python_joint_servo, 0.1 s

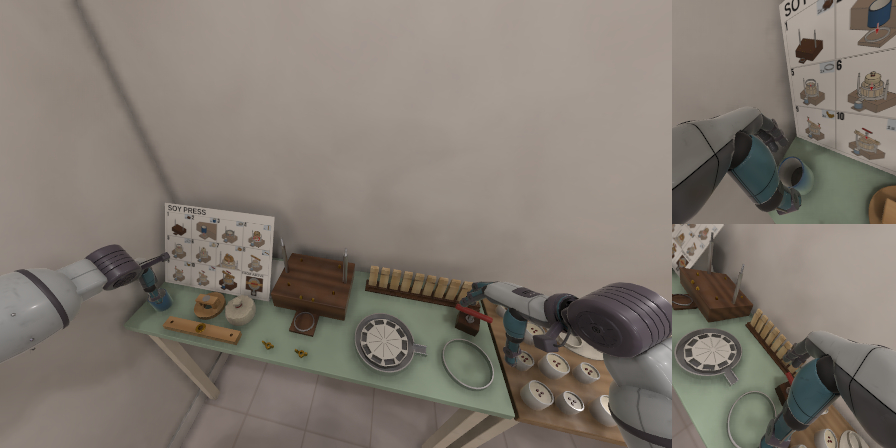R joints 10 42 7 136 45 -86 11, 490 -315 203, 0 0 -100, 95 30 0, 119, tips 21 -14 152, 34 129 154, 9 130 154. L joints 15 73 -17 102 32 -66 79, 579 655 86, 1 1 -100, -64 -77 -1, 76, tips 22 -10 153, 34 -106 155, 9 -107 154. Torso joints 532. Base. Head 6 38. Camera 160 9 741, 78 8 -62, 11 -99 0
right.servo_j([0.168, 0.739, 0.124, 2.376, 0.793, -1.492, 0.183])
right.gripper.move(0.119)
right.move_thumb(0.021, -0.014, 0.152)
right.move_index(0.034, 0.129, 0.154)
right.move_middle(0.009, 0.130, 0.154)
left.servo_j([0.258, 1.279, -0.299, 1.775, 0.554, -1.149, 1.382])
left.gripper.move(0.076)
left.move_thumb(0.022, -0.010, 0.153)
left.move_index(0.034, -0.106, 0.155)
left.move_middle(0.009, -0.107, 0.154)
torso.move(0.532)
base.move(0.000, 0.000, 0.000)
head.move(0.106, 0.667)

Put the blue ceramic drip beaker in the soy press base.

right.servo_j([0.169, 0.739, 0.124, 2.376, 0.792, -1.493, 0.184])
right.move_middle(0.008, 0.130, 0.154)
left.servo_j([0.250, 1.253, -0.308, 1.759, 0.517, -1.130, 1.393])
left.move_thumb(0.021, -0.011, 0.153)
left.move_index(0.034, -0.105, 0.155)
left.move_middle(0.010, -0.106, 0.154)
